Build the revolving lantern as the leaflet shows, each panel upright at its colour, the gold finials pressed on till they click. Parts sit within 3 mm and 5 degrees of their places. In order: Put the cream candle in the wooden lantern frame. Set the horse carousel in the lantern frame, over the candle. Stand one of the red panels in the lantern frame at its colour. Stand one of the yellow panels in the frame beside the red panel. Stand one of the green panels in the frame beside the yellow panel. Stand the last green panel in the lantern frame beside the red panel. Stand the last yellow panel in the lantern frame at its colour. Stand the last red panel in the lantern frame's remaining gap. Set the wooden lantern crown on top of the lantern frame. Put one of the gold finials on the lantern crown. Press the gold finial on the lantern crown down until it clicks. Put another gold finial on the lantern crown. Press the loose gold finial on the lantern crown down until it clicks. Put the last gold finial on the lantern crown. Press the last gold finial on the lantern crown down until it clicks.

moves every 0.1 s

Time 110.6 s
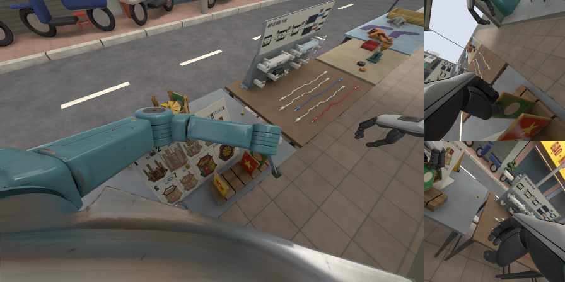C555 R634604320501600503464498593021t515529624i524565625m506565625e632545227 L547618318487597518419500441000t515461624i524446625m507446626e462575311 E515556

L500475500e503487506
L500476500e502488506
L500480500
L500488500500500500500
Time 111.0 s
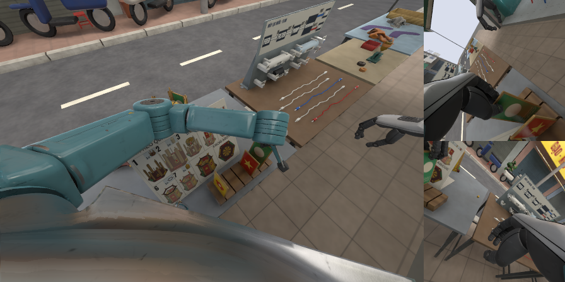C555 R634604320501600503464498593021t515529624i524565625m506565625e632545227 L547608318487597518419500441000t515461624i524446626m507446626e463570313 E515556

hold
hold
L500500500
hold
